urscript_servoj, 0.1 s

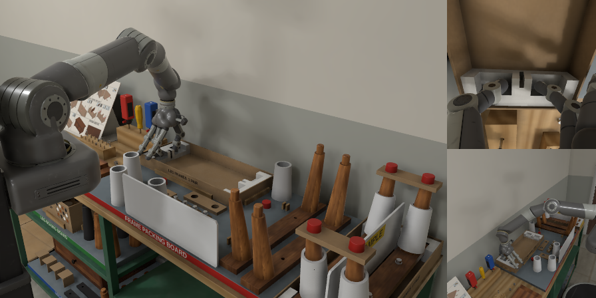R joints -23 76 26 50 -47 71 -161, 657 407 852, -4 1 -100, -99 -10 4, 48, tips 0 -37 176, 30 122 160, 0 35 178, -30 119 162. Torso joints 857. Base. Camera -206 -923 1515, 60 70 -39, 75 -66 0
servoj([-0.3966, 1.3250, 0.4499, 0.8797, -0.8168, 1.2349, -2.8089])
rq_move(174)
set_thumb([0.000, -0.037, 0.176])
set_index([0.030, 0.122, 0.160])
set_middle([0.000, 0.035, 0.178])
set_ring([-0.030, 0.119, 0.162])
set_torso([0.857])
set_base([0.000, 0.000, 0.0000])

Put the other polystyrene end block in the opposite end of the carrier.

servoj([-0.3938, 1.3062, 0.4512, 0.8921, -0.8153, 1.2438, -2.8114])
rq_move(173)
set_thumb([0.000, -0.038, 0.176])
set_index([0.030, 0.126, 0.156])
set_ring([-0.030, 0.123, 0.158])
set_base([0.000, 0.000, 0.0003])
